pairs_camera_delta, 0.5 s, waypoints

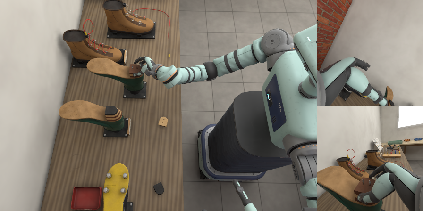R -102 -167 978, -80 22 56, 1 -93 37, 33, tips 13 8 105, 12 70 106, 6 38 53. L 143 212 500, -62 -63 46, 77 -59 23, 81, tips 13 10 103, 18 -89 104, 3 -89 105. Camera 1052, 0 -39 -92

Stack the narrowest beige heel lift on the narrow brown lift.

R: position x=+60 y=+1 z=-22 rotation rx=+0.0 ry=-3.5 rz=-8.2 grip=+1 thumb thumb_x=+0 thumb_y=-1 thumb_z=+0 index index_x=+0 index_y=+2 index_z=+0 middle middle_x=+0 middle_y=-1 middle_z=+10 | L: position x=+0 y=+0 z=+0 rotation rx=-0.1 ry=+0.0 rz=+0.0
